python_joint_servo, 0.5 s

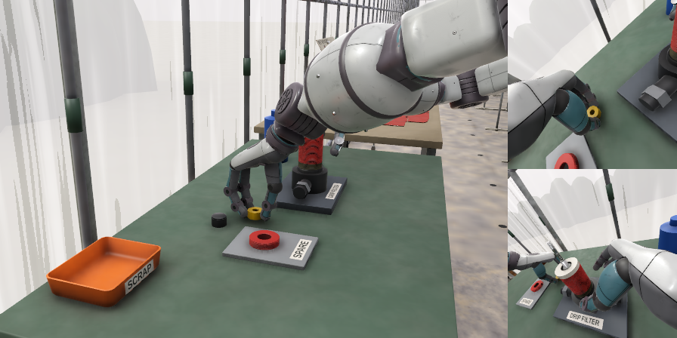R joints 87 46 -65 111 49 -37 85, 761 10 866, 0 79 -62, 100 0 0, 51, tips 22 9 153, 22 107 155, 8 55 93. L joints 134 49 -123 97 64 -36 51, 836 245 786, 0 1 -100, -97 26 1, 24, tips 22 -35 153, 34 -79 155, 9 -79 154. Torso joints 347. Base. Camera 556 1124 1171, 29 -91 -31, -95 -31 1
right.servo_j([1.516, 0.804, -1.134, 1.936, 0.858, -0.653, 1.480])
right.gripper.move(0.051)
right.move_thumb(0.022, 0.009, 0.153)
right.move_index(0.022, 0.107, 0.155)
right.move_middle(0.008, 0.055, 0.093)
left.servo_j([2.337, 0.854, -2.147, 1.695, 1.109, -0.631, 0.883])
left.gripper.move(0.024)
left.move_thumb(0.022, -0.035, 0.153)
left.move_index(0.034, -0.079, 0.155)
left.move_middle(0.009, -0.079, 0.154)
torso.move(0.347)
base.move(0.000, 0.000, 0.000)

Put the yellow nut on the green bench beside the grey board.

right.servo_j([1.511, 0.785, -1.132, 1.931, 0.839, -0.662, 1.490])
right.gripper.move(0.047)
right.move_thumb(0.022, 0.013, 0.153)
right.move_index(0.022, 0.103, 0.155)
right.move_middle(0.008, 0.054, 0.092)
left.servo_j([2.325, 0.852, -2.145, 1.690, 1.100, -0.625, 0.888])
left.gripper.move(0.009)
left.move_thumb(0.022, -0.042, 0.151)
left.move_index(0.034, -0.075, 0.154)
left.move_middle(0.009, -0.075, 0.153)
